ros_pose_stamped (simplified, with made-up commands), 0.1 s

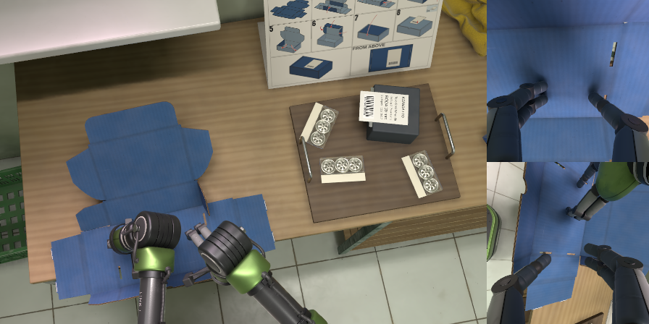R 450 65 109, 43 32 -84, 80 29 52, 50, tips 0 -34 146, 12 33 147, -12 33 147. L 498 210 20, 6 -1 -100, 7 100 -1, 61, tips 0 40 146, 12 -38 146, -12 -38 147. Base. Camera 280 0 1354, 27 -4 -96, -17 -98 0
right_pose: {position: {x: 0.4504, y: 0.0647, z: 0.1089}, orientation: {x: 0.533, y: 0.799, z: 0.264, w: 0.094}}
right_gripper: {position: 0.0499}
right_thumb: {thumb_x: 0.0000, thumb_y: -0.0342, thumb_z: 0.1457}
right_index: {index_x: 0.0115, index_y: 0.0326, index_z: 0.1470}
right_middle: {middle_x: -0.0115, middle_y: 0.0329, middle_z: 0.1467}
left_pose: {position: {x: 0.4980, y: 0.2101, z: 0.0200}, orientation: {x: 0.037, y: 0.999, z: -0.004, w: 0.032}}
left_gripper: {position: 0.0612}
left_thumb: {thumb_x: 0.0000, thumb_y: 0.0402, thumb_z: 0.1458}
left_index: {index_x: 0.0115, index_y: -0.0381, index_z: 0.1463}
left_middle: {middle_x: -0.0115, middle_y: -0.0380, middle_z: 0.1468}
base: {forward: 0.0000, left: 0.0000, turn_left: 0.000}

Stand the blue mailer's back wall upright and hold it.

right_pose: {position: {x: 0.4632, y: 0.0505, z: 0.1071}, orientation: {x: 0.586, y: 0.764, z: 0.265, w: 0.047}}
right_gripper: {position: 0.0916}
right_thumb: {thumb_x: 0.0000, thumb_y: -0.0561, thumb_z: 0.1457}
right_index: {index_x: 0.0115, index_y: 0.0550, index_z: 0.1470}
right_middle: {middle_x: -0.0115, middle_y: 0.0547, middle_z: 0.1467}
left_pose: {position: {x: 0.4919, y: 0.2112, z: 0.0101}, orientation: {x: 0.040, y: 0.999, z: 0.002, w: 0.026}}
left_gripper: {position: 0.0587}
left_thumb: {thumb_x: 0.0000, thumb_y: 0.0384, thumb_z: 0.1459}
left_index: {index_x: 0.0115, index_y: -0.0369, index_z: 0.1478}
left_middle: {middle_x: -0.0115, middle_y: -0.0382, middle_z: 0.1462}
base: {forward: -0.0001, left: 0.0001, turn_left: 0.000}
